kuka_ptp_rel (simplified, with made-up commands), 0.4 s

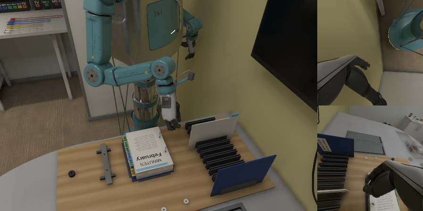R joints 1 17 -11 120 2 -99 88, 389 -245 949, 12 42 -90, 39 -85 -34, 8, tips 15 35 124, 21 58 126, 4 58 125. L joints -46 22 -4 133 1 -103 24, 15 318 888, -80 14 -59, -60 -29 74, 96, tips 15 12 123, 21 -106 124, 4 -106 125. Torso joints 456. Base. Camera 728 -795 1592, -47 59 -66, 77 63 2

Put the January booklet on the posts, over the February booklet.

R: PTP_REL {A1 16.42, A2 -5.37, A3 -18.68, A4 -11.39, A5 -11.29, A6 -4.27, A7 -8.17}
R: GRIP(8.2)
